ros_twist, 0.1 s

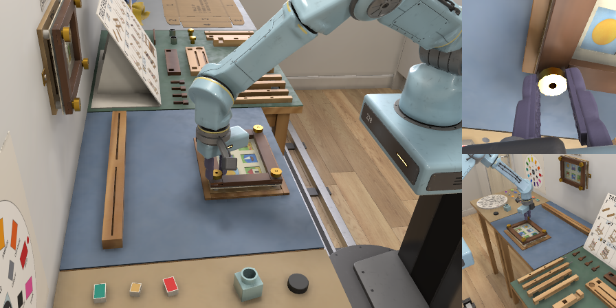R 602 112 56, 0 0 -100, -91 -42 0, 23. Base. Camera 718 887 640, -16 -81 -56, -99 16 6

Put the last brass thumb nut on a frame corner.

twist: {linear: {x: 0.007, y: -0.016, z: 0.000}, angular: {x: 0.00, y: 0.00, z: -0.60}}
gripper: {position: 0.018}
cmd_vel: {linear: {x: 0.000, y: 0.000}, angular: {z: 0.00}}
